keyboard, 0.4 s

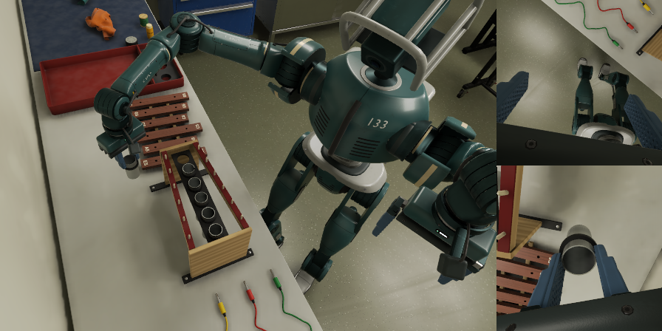R -255 778 573, 0 100 0, -64 0 -77, 35. L 321 506 218, 0 100 0, -76 0 65, 110. Base. Camera 1029, 8 80 59, 100 -10 0

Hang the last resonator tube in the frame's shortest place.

R> d64 r47 w37 x9
